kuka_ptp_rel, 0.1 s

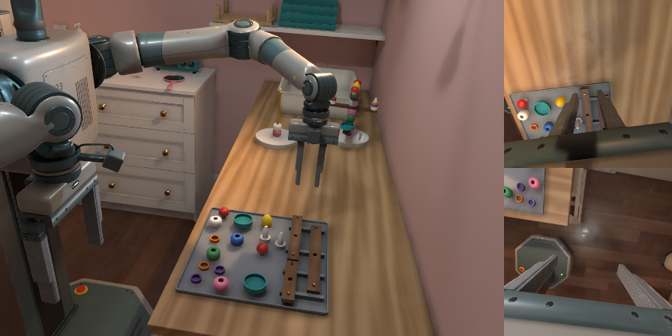R joints 101 86 -80 140 -73 102 -123, 343 -410 226, 0 0 -100, 0 -100 0, 128. L joints 99 25 -106 78 -76 76 -39, 708 131 130, 0 -9 -100, 100 2 0, 40. Torso joints 632. Base. Camera 685 -894 698, -11 88 -47, 99 16 5

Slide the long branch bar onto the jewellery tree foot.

L: PTP_REL {A1 -0.75, A2 -3.34, A3 0.05, A4 -3.35, A5 -0.18, A6 0.51, A7 -0.16}
